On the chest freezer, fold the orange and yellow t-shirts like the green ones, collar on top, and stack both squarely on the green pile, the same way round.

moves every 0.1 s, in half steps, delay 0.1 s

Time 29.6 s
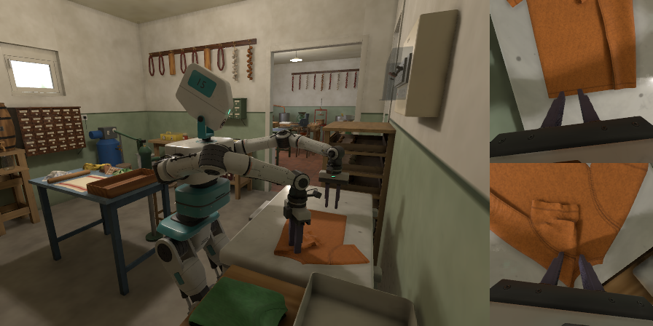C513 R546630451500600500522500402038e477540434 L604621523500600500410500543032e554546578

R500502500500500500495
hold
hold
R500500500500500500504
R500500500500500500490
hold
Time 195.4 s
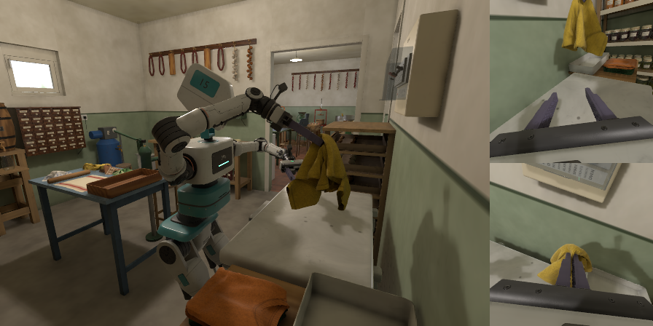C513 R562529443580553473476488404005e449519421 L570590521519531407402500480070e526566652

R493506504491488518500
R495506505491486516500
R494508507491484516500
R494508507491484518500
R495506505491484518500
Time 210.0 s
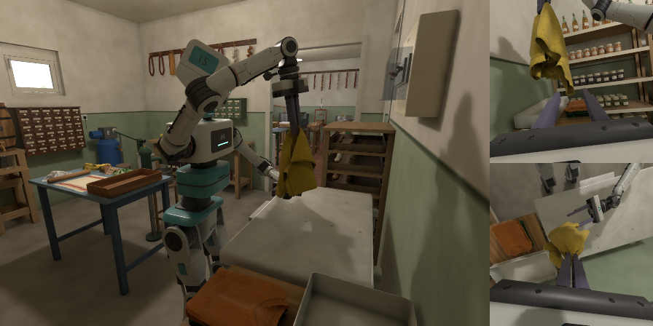C513 R545523458517599500576487563004e470492436 L537586474468480407405500532055e528594606

L524520511496502501500
L525518507
L526514503498500501497
L528508497496500501497
L529504493496500501500
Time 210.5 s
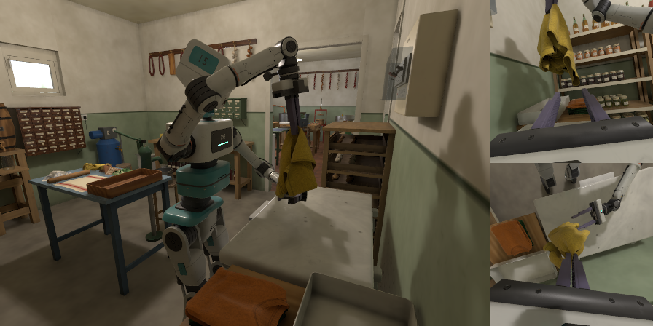C513 R545523458517599500576487563004e470492436 L543591476467477408406500533055e528595603

L527498491497500503500
L526494488498500501500
L523488484496502501500
L524484482496502501496
L520478479498500501500
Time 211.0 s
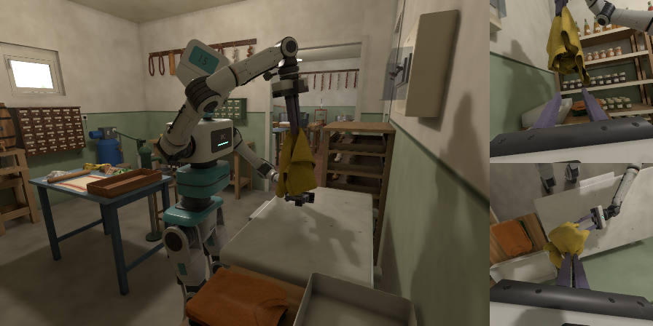C513 R545523458517599500576487563004e470492436 L551589473467472410406500535048e530593592

L517474478498500501500
L513468477498500501500
L509462474496500501496
L506460472496500501500
L499456473498500501500
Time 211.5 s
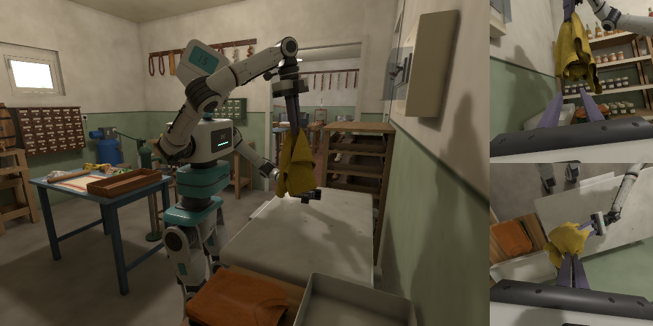C513 R545523458517599500576487563004e470492436 L555581466466469411406501535044e533590585

L496458476498500501500
L493460479498500501500
L494466484498500501500
L495474488
L494482490
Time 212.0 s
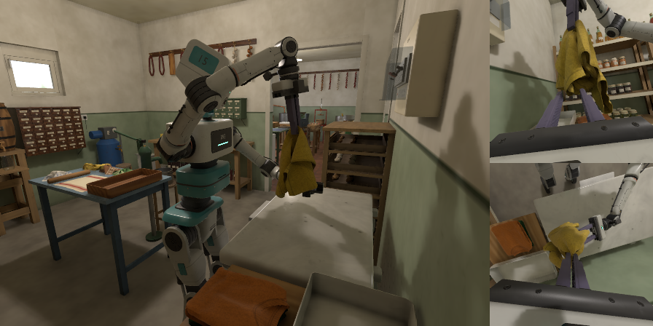C513 R545523458517599500576487563004e470492436 L553570460466467412407500536044e534588582

L495488495
L499494498
hold
L500500500
hold
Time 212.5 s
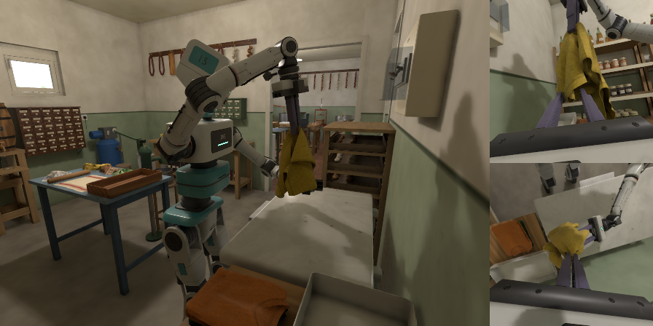C513 R545523458517599500576487563004e470492436 L553568459467466412406500535044e534587582

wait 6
L500500500500500500491
hold
hold
hold
L500498500498500499490
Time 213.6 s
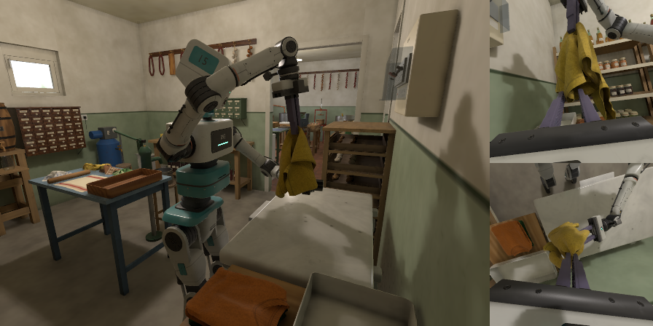C513 R545523458517599500576487563004e470492436 L553568459467466412406500535035e534587582

hold
hold
hold
L500500500500500500490
hold
L500498500
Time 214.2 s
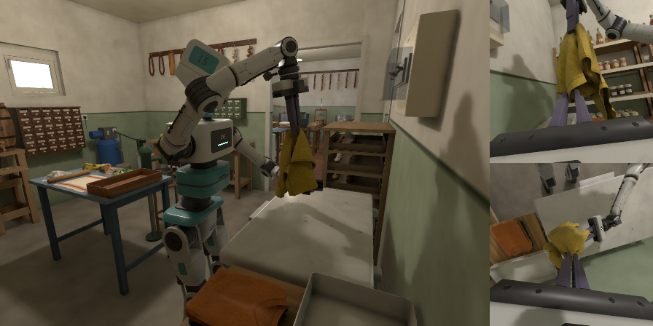C513 R545523458517599500576487563004e470492436 L553568459467466412406501535015e534588581

hold
hold
L500500500500500500493
L500500500500500500493
L500498500500500500495
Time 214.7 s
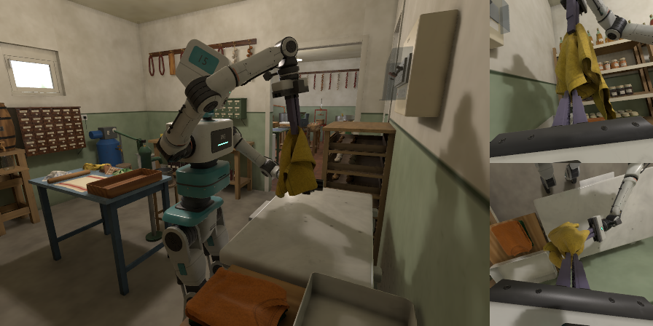C513 R545523458517599500576487563004e470492436 L553567459467466412406501535006e534587582

hold
hold
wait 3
L500498500
hold
hold
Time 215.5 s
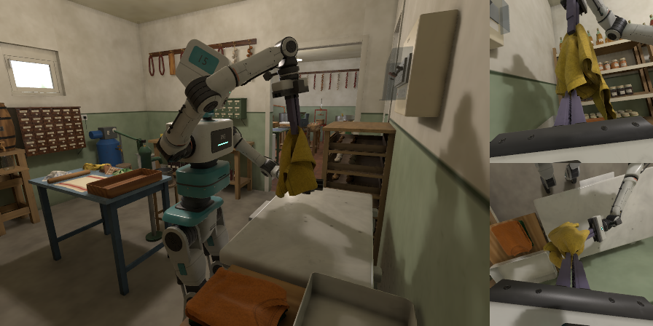C513 R545523458517599500576487563004e470492436 L553567459467466412406501535002e534587582

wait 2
R500502500 L501500504
R498504499500502500500 L504500507503498497500
R499508498501506498500 L509498513504496493500
R499512496501510498500 L512496518505494489500
R497516495502514499500 L515494521506492485500
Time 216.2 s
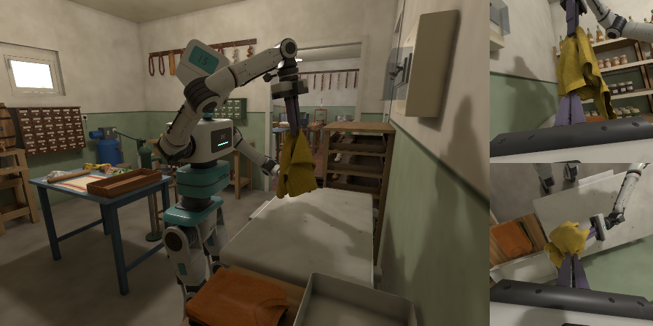C513 R544525458518598500578486561004e470492435 L554567461467469411406503533002e535587584

R495520495503516497500 L520492526507490483500
R496520493503516497500 L521490529508490479500e520474547
R496520493502518499500 L521486531510490478500
R497522495502518499500 L523482531511488476500
R495522495503518497500 L523478531512486472500
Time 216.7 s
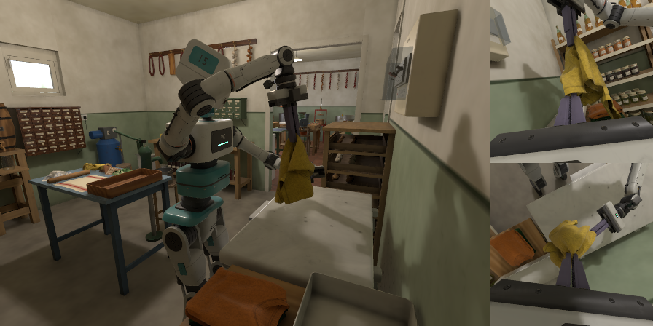C513 R543530456520598499587483547004e467494431 L560564469472482406405519525002e540581596

R496522493503518497500 L523474531512486472500
R496522493503518497500 L521470531512486472500
R495522495503518497500 L521466529512484470500
R495522495503518497500 L520460526512484470500
R496520493502518499500 L518456524512486470500
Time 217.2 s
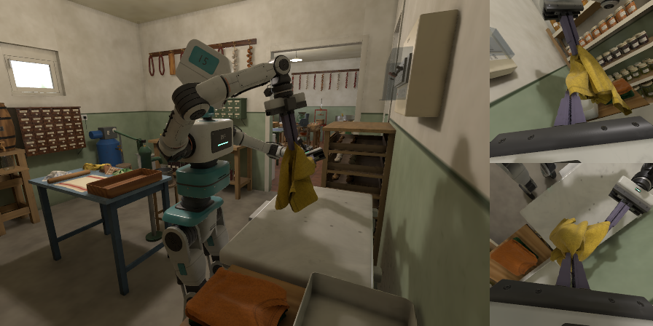C513 R542536454523597498593479531004e463496426 L566555477484500401411542515002e545569610

R496520493502518499500 L517454521512486470500
R497518495503514497500 L514452518512484472500
R497514495502512499500 L512450516512486472500
R499508498502508499500 L509448511511488474500
R501504498501504498500 L508452508510488478500
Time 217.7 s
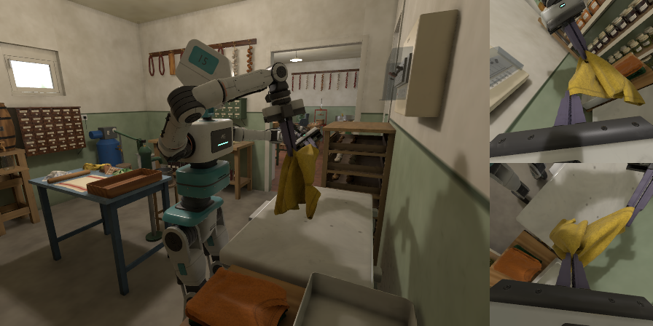C513 R541541453524597497596477517004e461498424 L570542482499514401424564509002e548547620

R501502498500502500500 L505472505508492486500
L503490503
hold
L500500500498500499500
hold
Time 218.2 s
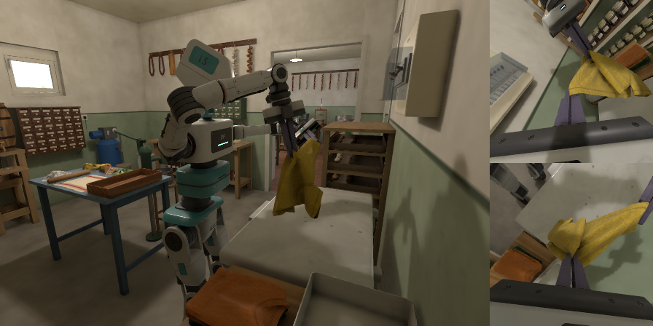C513 R542542452524597497596476516004e460499423 L571537483505518402429570508002e547536622

hold
hold
hold
hold
hold
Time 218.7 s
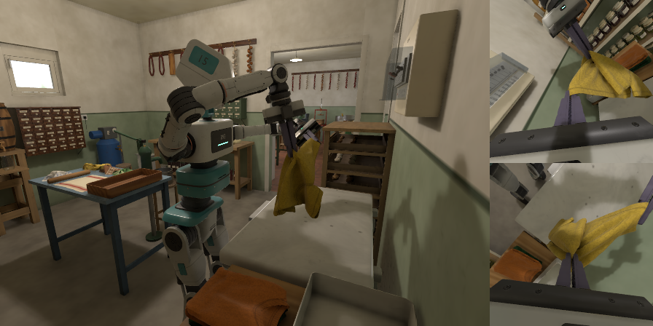C513 R542542452524597497596476516004e460499423 L571537483506517402429570508002e547536622

hold
hold
hold
hold
hold
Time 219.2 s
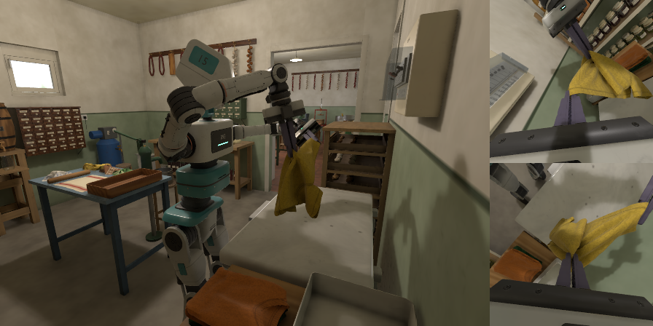C513 R542542452524597497596476516004e460499423 L571537483506517402429570508002e547536622

hold
hold
hold
hold
hold
hold
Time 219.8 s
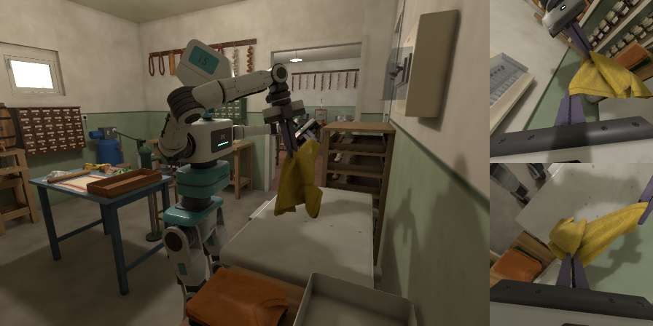C513 R542542452524597497596476516004e460499423 L571537483506517402429570508002e547536622

R498498499500502500525
R497496497500500500540
R497494495500500500540
R497494495500500500540
R499496498500500500540
R499496498500500500534
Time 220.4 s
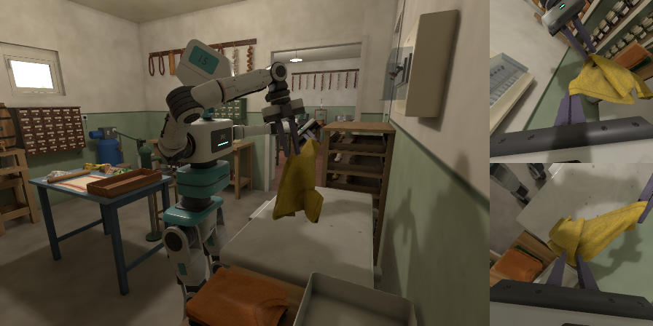C513 R541541451524597497596476516044e460499423 L571537483506517402429570508002e547536622

R497496497 L500498500
R495496495502502499500 L501494502501498498500
R493496494507504498500 L501488502503498497500
R490494491509504496500 L501484502504498495500
R485492488512506495500 L501480504504498493500e495466503
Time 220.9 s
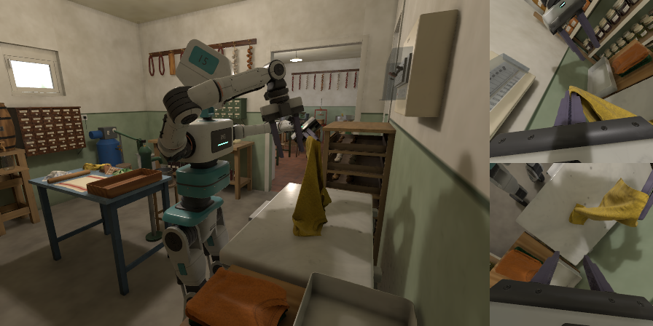C513 R540539450526597500596475513060e458499422 L571535484507519402430571509002e547534622

R483490485516508496500 L500476506505498491500e493460504
R480490484518510495500e464512480 L502468507507496489500e493462504
R478492482521510493500 L504464507508494488500e493464502
R478494482521510493500 L504462509508494486500e491460504
R480498484521510493500 L506460510508496486500e489458503
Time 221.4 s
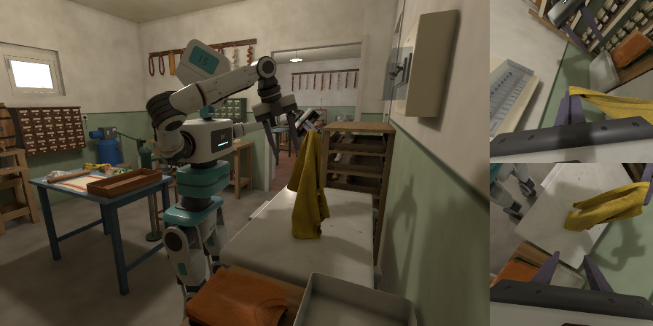C513 R534537446532594513595468500060e449503416 L572527486513523404437577510002e546524623

R479500486521510493500 L505456512510496486500e487458501
R478502488521510493500 L503458511510494486500
R480504488521510493500 L504458509508494486500
R482506489521510493500 L506458510508494486500
R482508489521510493500 L506458510508494486500
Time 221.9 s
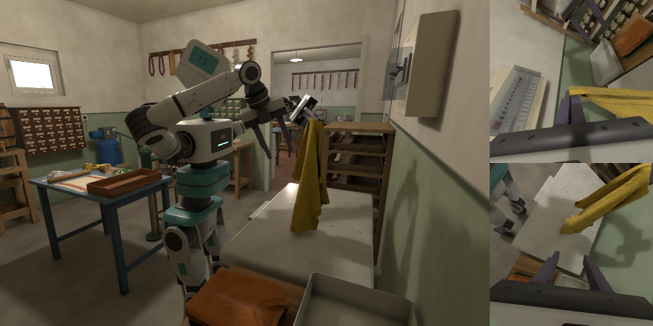C513 R528538442541586529591463483060e435513409 L573514489522530407448584515002e542512623

R484510491522510494500 L506458510508494486500
R483512493522510494500 L504456509508496486500
R485512494521510493500 L504458509510496486500
R487514496521510493500 L505458512510494486500
R488516499521510493500 L503456511509494484500
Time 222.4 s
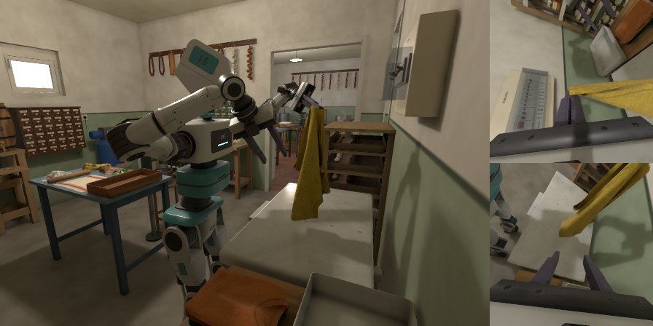C513 R524540440549577540586462467060e425521407 L574504491530534411458589520002e539506622

R488516499521510493500 L504456509509494484500
R490516499521510493500 L506458510508494486500
R490520499521510493500 L506458510508494486500
R491520502521510493500 L504460509508496486500
R493518504522510494500 L504460509508496486500e484472491
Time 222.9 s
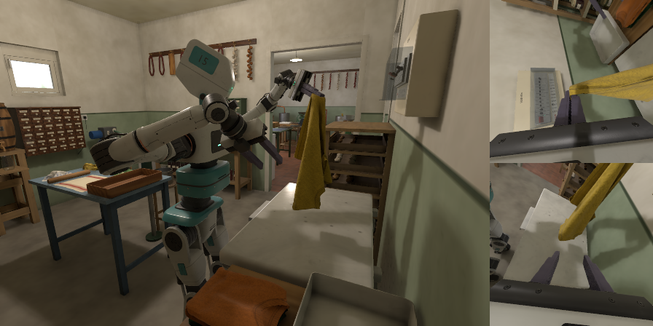C513 R521546440560563550579465450060e412533407 L576491495540536416471592526002e535497619

R495518505521510493500 L504464509508494488500
R496522505521510493500 L502468509507496489500
R498522506521512493500 L502472507507496489500
R498520508521512493500 L503478505505498491500
R497520510521510493500 L503482505504498495500
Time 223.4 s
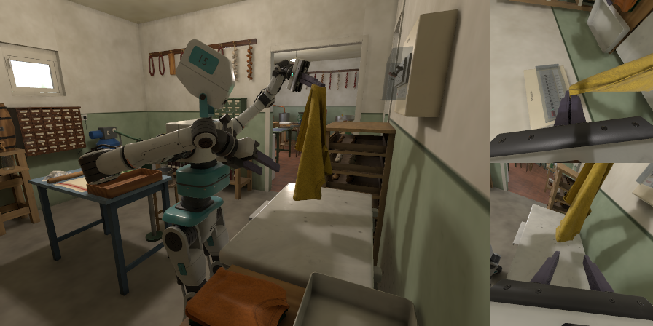C513 R520551441568549554572470437060e403538409 L576483496547537420479593531002e532492617

R501518513521510493500 L501488502501498496500
R503518513522510494500 L502494501
R505518514521510493500 L502498501501500498500
R506520514521510493500
R508516517521510491500
